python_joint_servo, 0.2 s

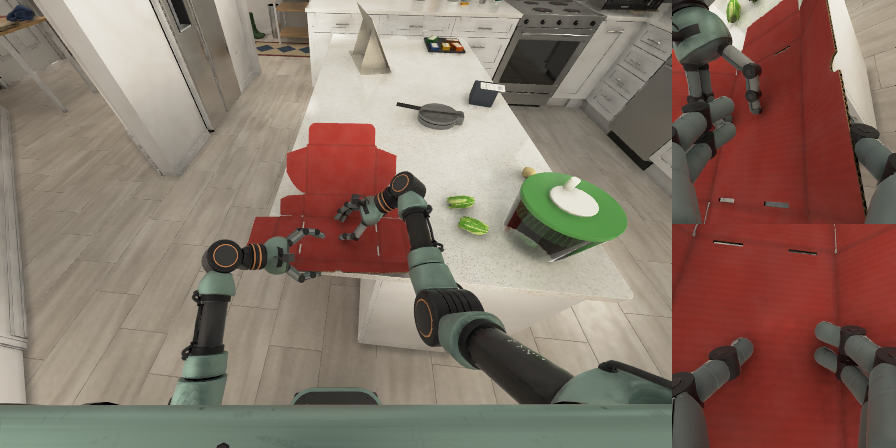R joints 33 -6 65 39 -92 0, 592 -20 23, 3 70 -71, 99 8 11, 50, tips 0 -34 146, 12 33 147, -12 33 147. L joints -3 0 112 55 -80 -16, 470 51 64, 34 -80 -49, -79 3 -61, 83, tips 0 52 145, 12 -48 147, -12 -48 146. Torso joints 790. Base. Head 0 52. Camera 126 0 631, 62 0 -79, 0 -100 0
right.servo_j([0.578, -0.112, 1.132, 0.680, -1.610, -0.001])
right.gripper.move(0.050)
right.move_thumb(0.000, -0.034, 0.146)
right.move_index(0.012, 0.033, 0.147)
right.move_middle(-0.012, 0.033, 0.147)
left.servo_j([-0.059, 0.005, 1.962, 0.957, -1.402, -0.284])
left.gripper.move(0.083)
left.move_thumb(0.000, 0.052, 0.145)
left.move_index(0.012, -0.048, 0.147)
left.move_middle(-0.012, -0.048, 0.146)
torso.move(0.790)
base.move(0.000, 0.000, 0.000)
head.move(-0.001, 0.906)

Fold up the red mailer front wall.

right.servo_j([0.566, -0.113, 1.119, 0.668, -1.598, -0.014])
right.gripper.move(0.058)
right.move_thumb(0.000, -0.042, 0.147)
right.move_middle(-0.012, 0.030, 0.147)
left.servo_j([0.055, -0.002, 1.909, 0.911, -1.509, -0.065])
left.gripper.move(0.068)
left.move_thumb(0.000, 0.047, 0.145)
